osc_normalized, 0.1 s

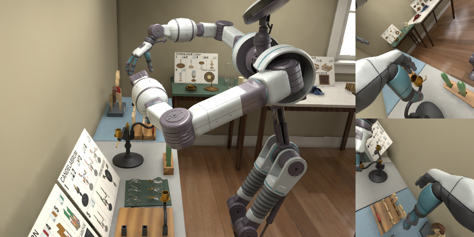R 623 -489 1171, -1 0 -100, 85 53 0, 119, tips 21 -14 152, 30 130 154, 6 130 154. L 546 -151 1016, 4 -5 -100, 46 89 -3, 77, tips 21 -10 153, 34 -107 154, 9 -106 154. Base. Camera 564 1438 1653, -8 -92 -37, -100 7 4

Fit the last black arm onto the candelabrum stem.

[0.000, 0.000, 0.000, 0.000, 0.000, 0.000, -1.00, 0.000, 0.000, 0.000, 0.000, 0.000, 0.000, 0.000, 0.000, 0.000, 0.000, 0.000, 0.000, 0.000, 0.000, 0.000, -0.34, 0.000, 0.000, 0.000, 0.000, 0.000, 0.000, 0.000, 0.000, 0.000, 0.000, 0.000, 0.000]
